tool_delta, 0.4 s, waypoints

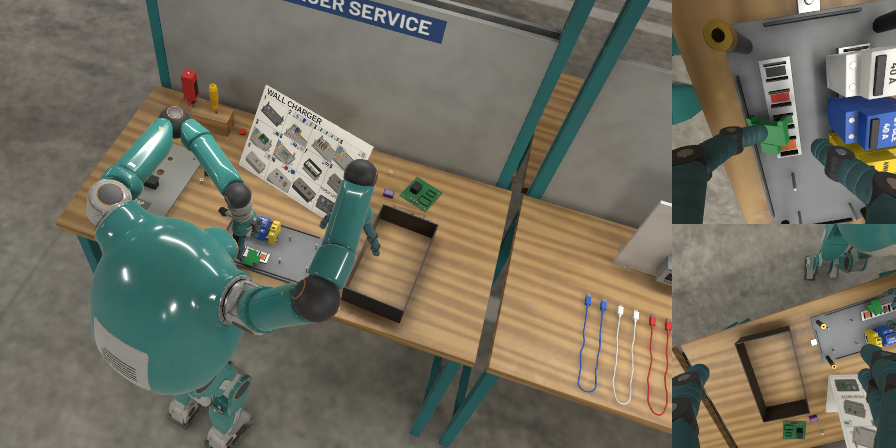R 141 1321 905, 0 100 0, -83 0 55, 126, tips 0 -75 146, 12 74 147, -12 74 147. L -130 1654 1092, 11 99 1, 50 -6 87, 54, tips 0 32 144, 12 -22 144, -12 -57 148. Base. Camera 1737, 6 81 58, 100 -8 0

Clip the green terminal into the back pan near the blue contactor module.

R500500501500500500500 L499467496501500500507t500504501i500487502m500508499 B500500500
